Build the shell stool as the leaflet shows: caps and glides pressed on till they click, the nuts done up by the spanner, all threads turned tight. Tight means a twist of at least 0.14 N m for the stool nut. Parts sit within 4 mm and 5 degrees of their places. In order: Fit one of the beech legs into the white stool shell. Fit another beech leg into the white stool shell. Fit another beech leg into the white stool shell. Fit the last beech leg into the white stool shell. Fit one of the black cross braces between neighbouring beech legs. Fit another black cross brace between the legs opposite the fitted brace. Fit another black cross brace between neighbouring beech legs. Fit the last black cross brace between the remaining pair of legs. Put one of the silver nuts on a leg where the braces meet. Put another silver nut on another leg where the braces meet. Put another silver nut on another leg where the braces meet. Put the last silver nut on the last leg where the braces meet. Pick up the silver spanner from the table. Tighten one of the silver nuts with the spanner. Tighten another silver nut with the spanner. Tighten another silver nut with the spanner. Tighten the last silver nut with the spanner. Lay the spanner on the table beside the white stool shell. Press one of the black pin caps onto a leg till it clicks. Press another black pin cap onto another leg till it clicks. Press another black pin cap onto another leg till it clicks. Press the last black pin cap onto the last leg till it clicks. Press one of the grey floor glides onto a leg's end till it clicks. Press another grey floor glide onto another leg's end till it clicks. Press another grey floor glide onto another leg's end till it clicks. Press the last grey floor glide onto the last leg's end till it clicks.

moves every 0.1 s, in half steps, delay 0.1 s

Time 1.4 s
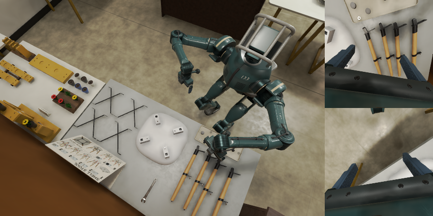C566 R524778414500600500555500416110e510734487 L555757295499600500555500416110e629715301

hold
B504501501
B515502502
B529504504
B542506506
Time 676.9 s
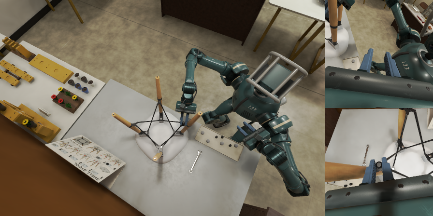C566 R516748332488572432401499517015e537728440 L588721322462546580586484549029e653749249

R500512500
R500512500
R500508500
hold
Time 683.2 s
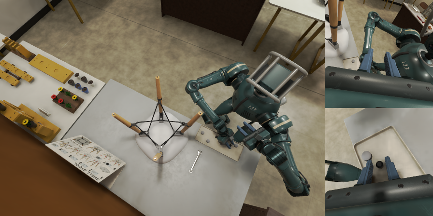C566 R603817314550572451430500429030e534759401 L588721322462546580586484549029e653749249

R500500500500500500470
hold
hold
hold
hold
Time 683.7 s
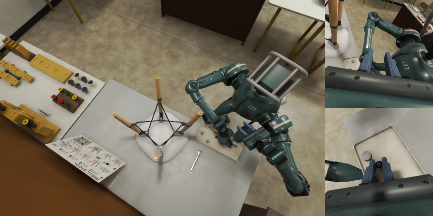C566 R603817314550572451430500429015e534759401 L588721322462546580586484549029e653749249

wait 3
R500470500
R495442503500502500500
R470430512500514500500
R440430520500530500500
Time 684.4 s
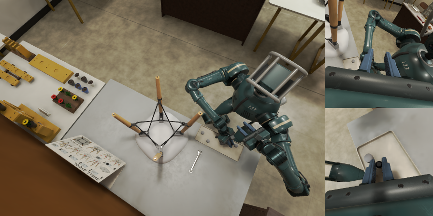C566 R602809315549572450428500430015e533753405 L588721322462546580586484549029e653749249

R414436531502544499500e490426579
R396446536503554501500e496428590
R389450540503556501500e501440594
R386448542503558501500
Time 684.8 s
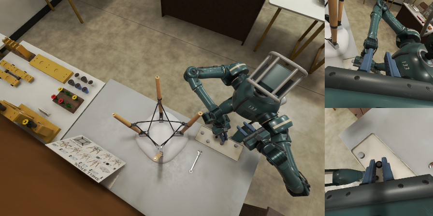C566 R582796322528573437409500459015e532739424 L588721322462546580586484549029e653749249

R389444543500558500500
R390444545501558502500
R388442546501558502500
R392442548500558500500e525468559
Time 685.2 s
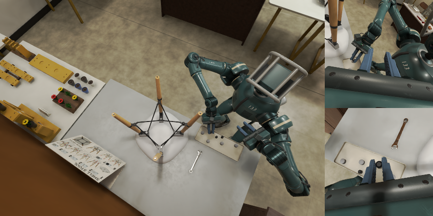C566 R557784332498573432400500502015e536731442 L588721322462546580586484549029e653749249

R393442550500556500500e525470552
R393442550501556502500e524474542
R394442552501558502500e522476531
R393442555500558500500e520478523
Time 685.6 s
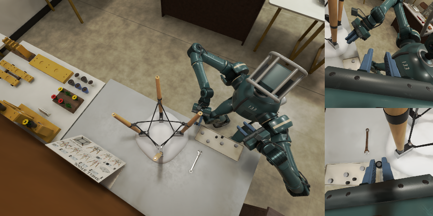C566 R534771343470573439410500544015e541725452 L588721322462546580586484549029e653749249

R396442555500556500500e518478515
R397442557499556503500e516478507
R397442557499556503500e514476496
R399442558501556502500
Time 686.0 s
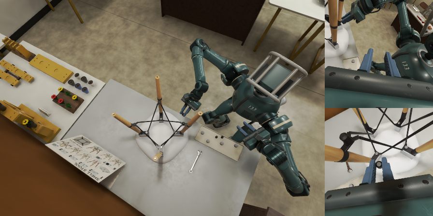C566 R510758356446572457437500578015e545720454 L588721322462546580586484549029e653749249

R407444556501554502500
R414448554499550503500
R428456544499542503500
R447466533498530501500
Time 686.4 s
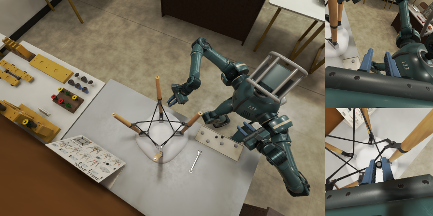C566 R490746368433572481472500596015e546716450 L588721322462546580586484549029e653749249

R473482518500516500500
hold
R499500498
R499500498501500502500
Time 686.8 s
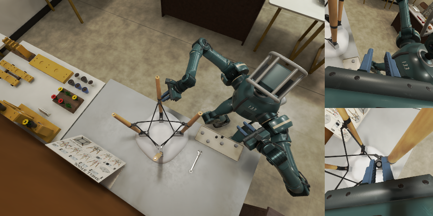C566 R485743371431572488482500598015e546716448 L588721322462546580586484549029e653749249

R500502500
hold
R499500498
R489502497
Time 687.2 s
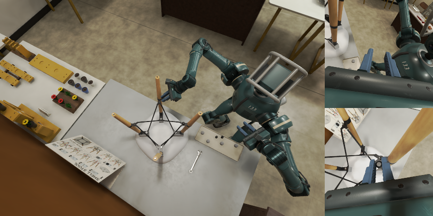C566 R485743371431571488482499598015e546716448 L588721322462546580586484549029e653749249

R479508496
R470512496
R468514497
R480516498e497504495
